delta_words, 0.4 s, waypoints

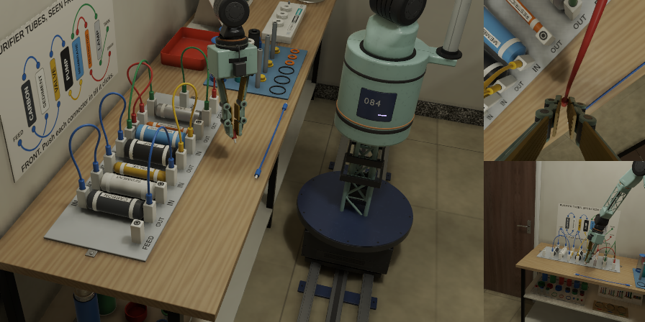R 25 965 1477, 6 98 -21, 92 2 39, 13. Base. Camera 1075, 3 59 81, 100 -5 0

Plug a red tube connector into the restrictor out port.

R left 42 up 20 away 37 tipaway 16 ccw 18 tipleft 14 close 13 B500500500
